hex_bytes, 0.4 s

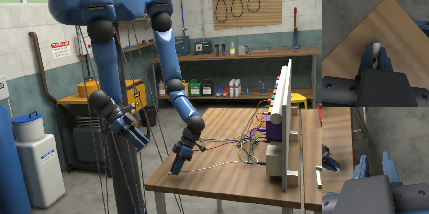R -110 430 1084, 64 73 -23, -33 0 -94, 28. L -4 642 1267, -48 87 -12, -23 1 97, 14. Base. Camera 681, -3 27 96, 100 10 0

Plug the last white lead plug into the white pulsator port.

800800800800800800B2765AA49486800800800FFF800800800
